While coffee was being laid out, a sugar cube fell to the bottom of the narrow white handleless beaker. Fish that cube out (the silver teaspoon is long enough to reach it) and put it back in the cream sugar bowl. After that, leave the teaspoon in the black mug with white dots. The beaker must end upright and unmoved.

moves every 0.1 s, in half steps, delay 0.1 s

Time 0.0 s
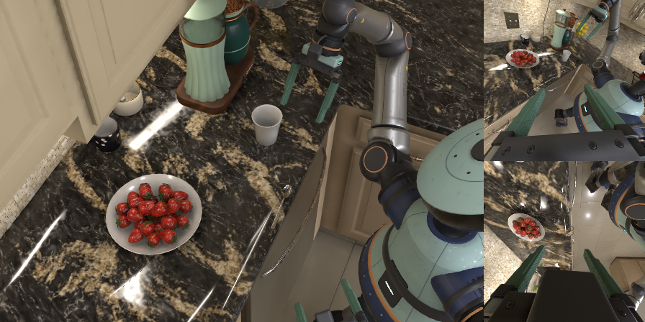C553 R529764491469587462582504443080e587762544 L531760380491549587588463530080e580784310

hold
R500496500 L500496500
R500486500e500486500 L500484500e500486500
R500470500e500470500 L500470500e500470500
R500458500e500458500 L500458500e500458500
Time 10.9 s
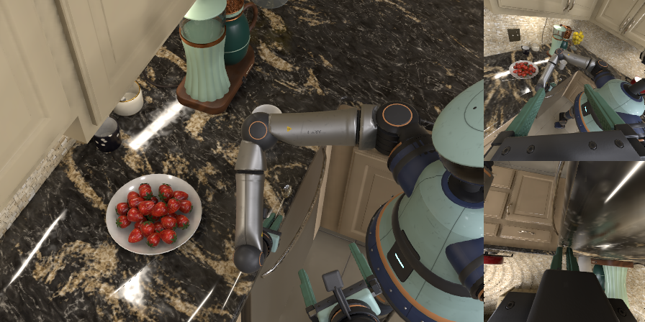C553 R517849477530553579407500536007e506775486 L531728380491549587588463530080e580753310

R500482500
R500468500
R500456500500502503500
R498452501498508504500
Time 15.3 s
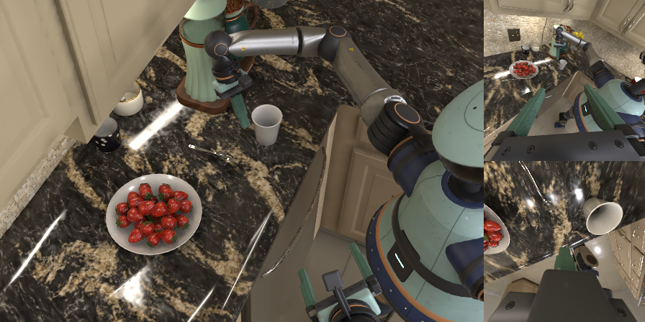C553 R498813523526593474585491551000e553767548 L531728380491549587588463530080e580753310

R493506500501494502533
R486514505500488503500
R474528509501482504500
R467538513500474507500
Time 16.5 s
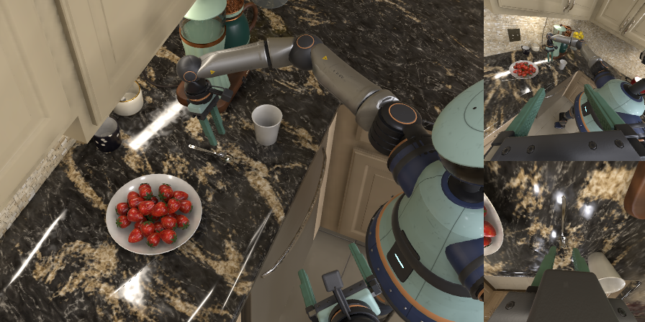C553 R479834530525596487547500588033e535764539 L531728380491549587588463530080e580753310

R491508502
R498502501501498502500
hold
R500500500
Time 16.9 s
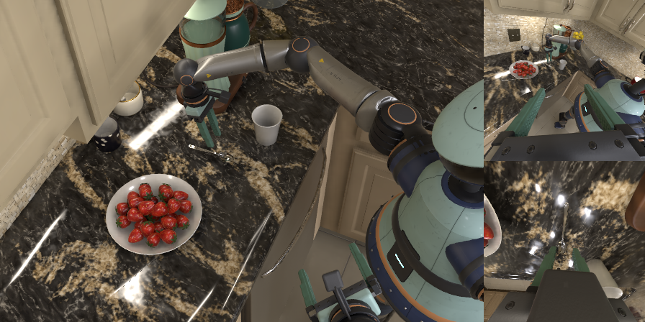C553 R477835531524596489543500590033e533764537 L531728380491549587588463530080e580753310

R497500500500500500467
R490506503500500503500
R480514507
R470522513501500502500
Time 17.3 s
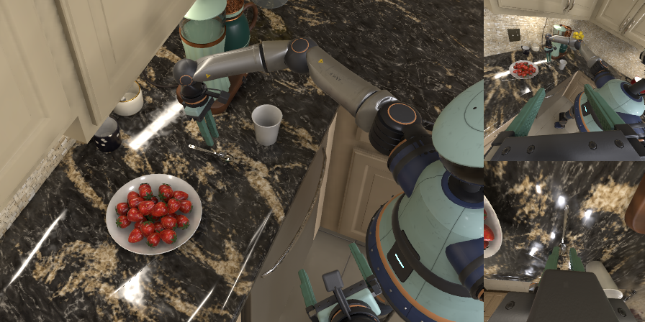C553 R476836531523597489543500590016e532764536 L531728380491549587588463530080e580753310

R458528517502500503500
R452532519504498505500
R455532517502498506500
R467532513
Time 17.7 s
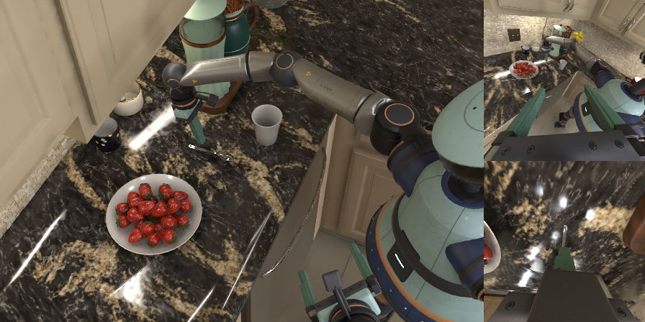C553 R467842535521597490542500591000e524768528 L531728380491549587588463530080e580753310

R477532510502500503500
R488524504
R497516502
hold
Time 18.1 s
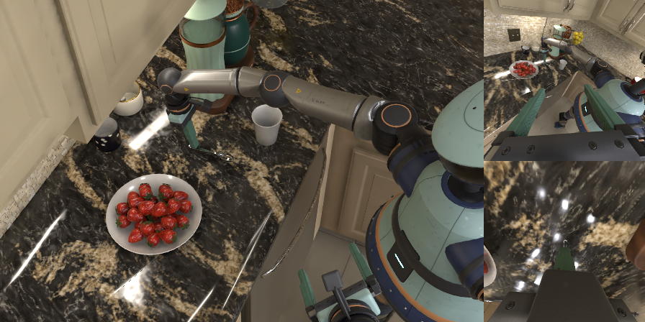C553 R463848536519598491542500591000e517774518 L531728380491549587588463530080e580753310

R498502501
hold
hold
hold
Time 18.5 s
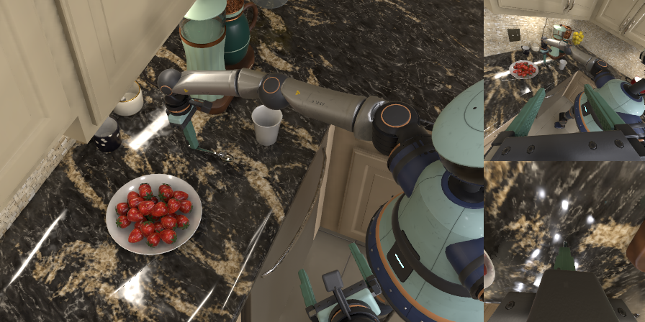C553 R463849536519598491542500591000e517775517 L531728380491549587588463530080e580753310

R501502502
hold
R500504500
hold
R499504498
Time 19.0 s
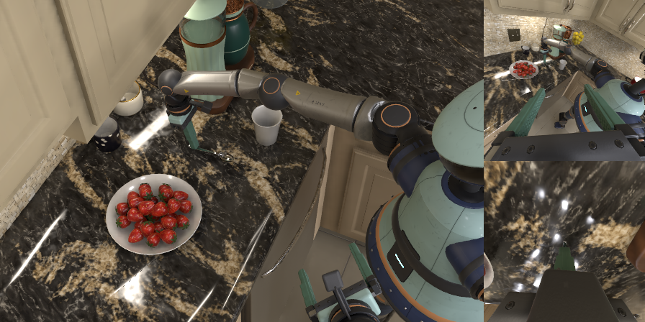C553 R463849537519598491542500591000e517775517 L531728380491549587588463530080e580753310

hold
R500504500
hold
R500500500
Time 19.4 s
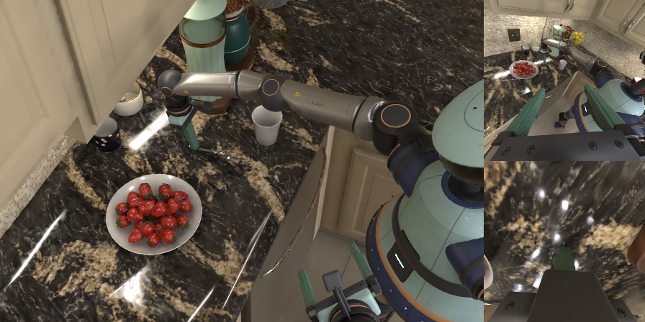C553 R463850537519598491542500591000e516776517 L531728380491549587588463530080e580753310

hold
hold
hold
hold
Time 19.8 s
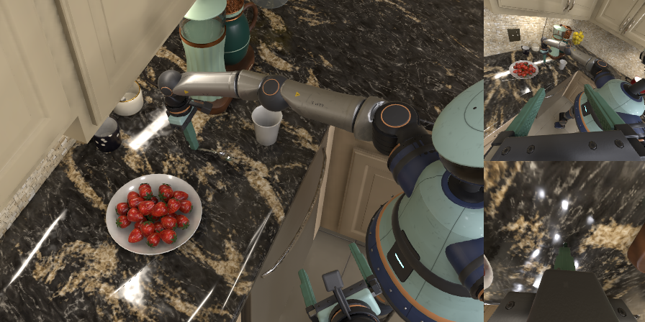C553 R463850536519598491542500591000e516776517 L531728380491549587588463530080e580753310

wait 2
R500498500
R500496500
R500496500500500500519
R504496499
R506496498
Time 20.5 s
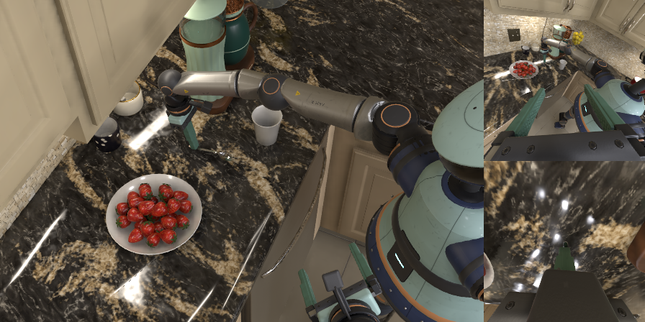C553 R463849536519598491542500591000e517775517 L531728380491549587588463530080e580753310

R510496497
R512496493
R512496493
R511498494
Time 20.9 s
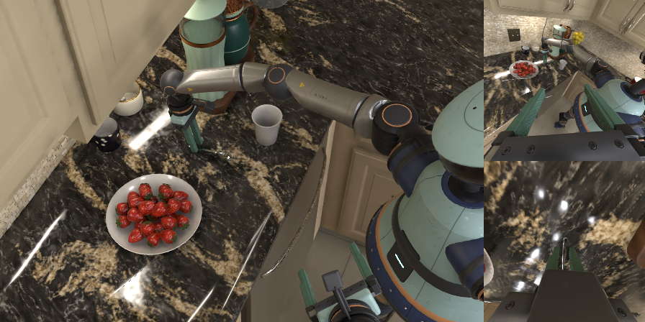C553 R465848536519598492542500591019e520772523 L531728380491549587588463530080e580753310

R508504497
R503508500
R500508500
R499506498
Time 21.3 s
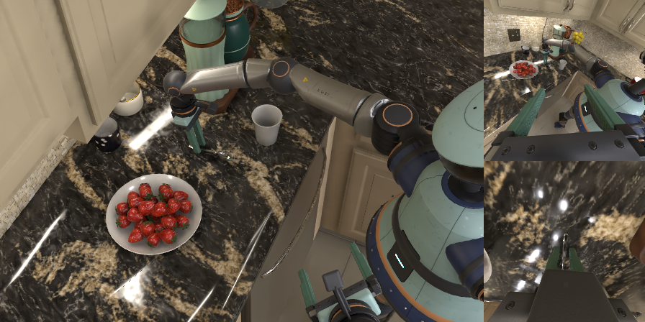C553 R466849535519598492542500591019e522771526 L531728380491549587588463530080e580753310

R500504500
hold
R500500500
hold
hold
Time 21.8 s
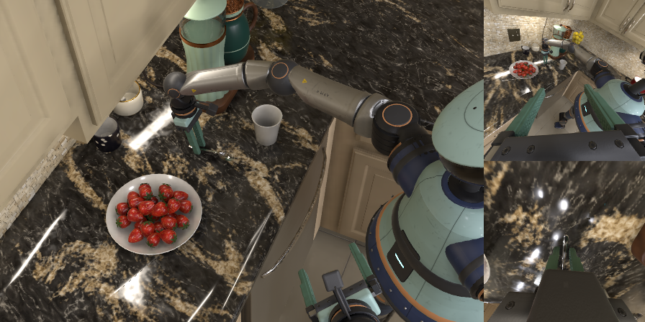C553 R466850535519598491542500591019e522772525 L531728380491549587588463530080e580753310

hold
R500502500
R500504500
R500504500
R500504500
R500504500
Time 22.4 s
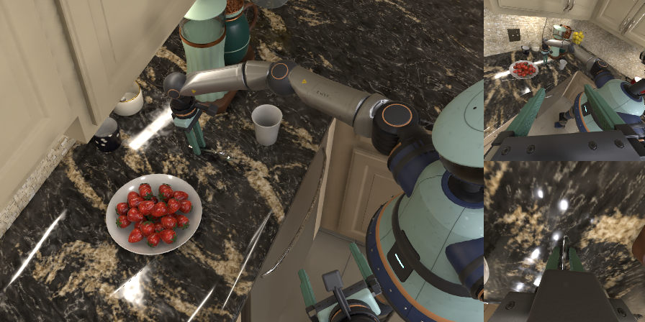C553 R466851535519598492542500591019e522772525 L531728380491549587588463530080e580753310

R500506500
R500500500
hold
hold
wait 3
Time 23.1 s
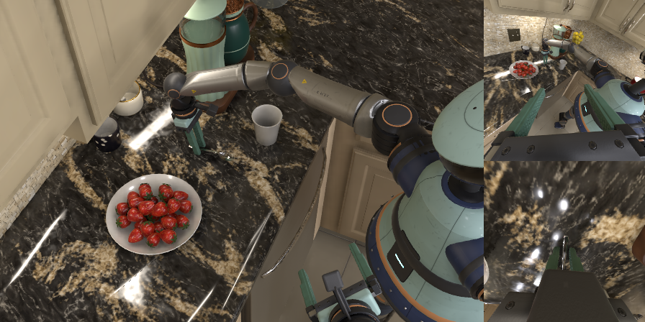C553 R466851535519598491542500591019e522772525 L531728380491549587588463530080e580753310

R500500500500500500481
hold
hold
hold
hold
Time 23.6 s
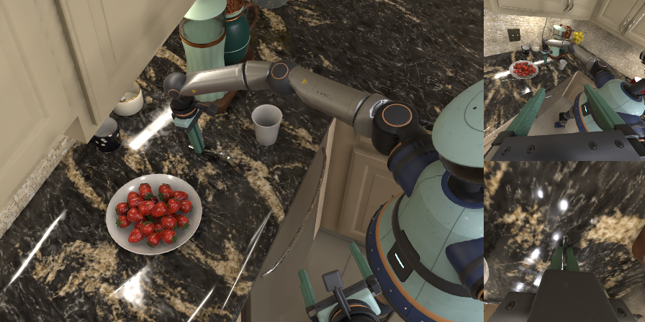C553 R466851535519598491542500591007e522772525 L531728380491549587588463530080e580753310

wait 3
R500494500
R500484500
R504474495499502498500
R509468486499506498500
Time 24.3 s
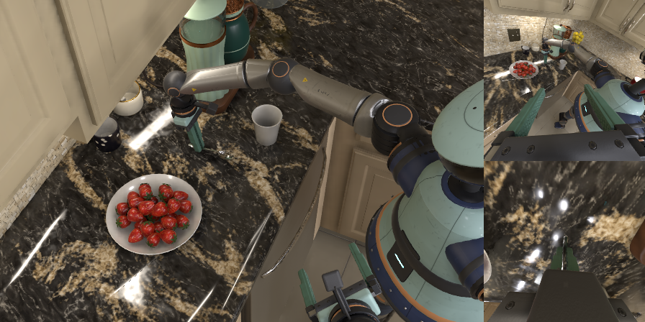C553 R466848535519598491542500591007e522771526 L531728380491549587588463530080e580753310

R515472471498516497500
R523480458495526494500
R526488448494530492500
R529490445493532490500
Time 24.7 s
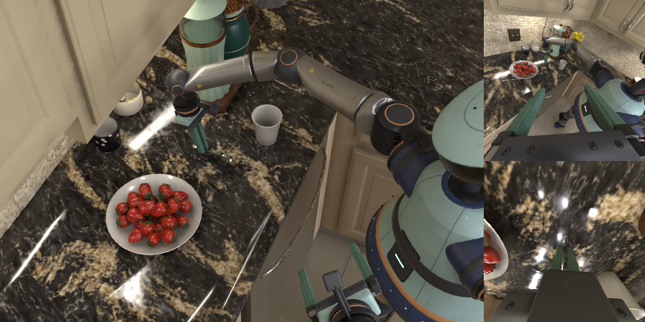C553 R470843528520597487554500584007e526768531 L531728380491549587588463530080e580753310

R529490443491534492500
R529492443492534493500
R529492445492534493500
R528492444491534492500
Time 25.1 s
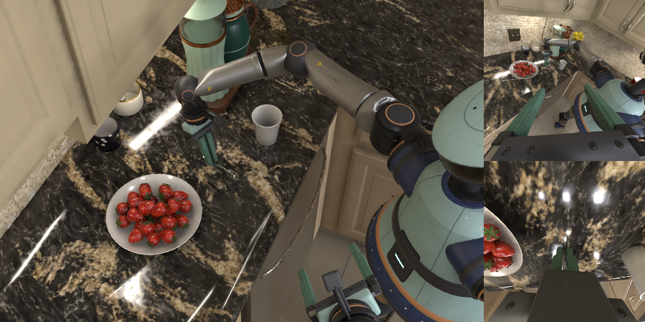C553 R476841515521595477574501568007e532767536 L531728380491549587588463530080e580753310

R528496444491534492500
R529498445491534494500
R529498445491534494500
R529498445491534494500
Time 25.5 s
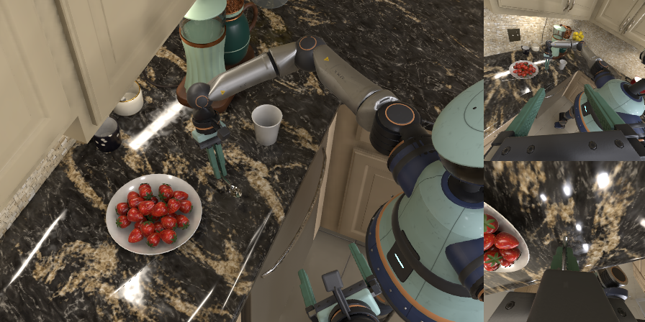C553 R482841503517592466589501546007e538767540 L531728380491549587588463530080e580753310

R528500444490534497500
R526502445490534497500
R527502447490534497500
R527504447490534497500
